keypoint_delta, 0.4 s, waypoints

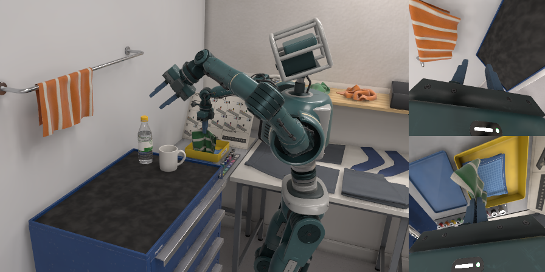R 21 814 2094, 0 100 0, 44 0 90, 3. L -146 408 1328, -75 65 9, 65 76 -7, 40. Base. Camera 973, 1 37 93, 100 -2 0

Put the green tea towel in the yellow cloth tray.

R536579593502501504497501496 L500500500 B500500500
